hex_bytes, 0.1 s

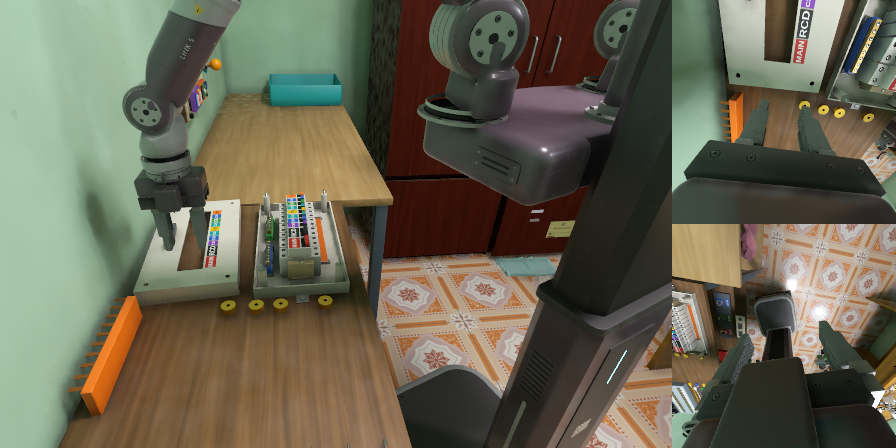R 337 132 1030, 0 100 0, 89 0 46, 94. L -245 368 549, 2 100 1, 99 -2 12, 42. Base. Camera 502, 1 52 86, 100 -2 0

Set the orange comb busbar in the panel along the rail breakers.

80080080080080080000070D75F80B80F8008008E2800800800
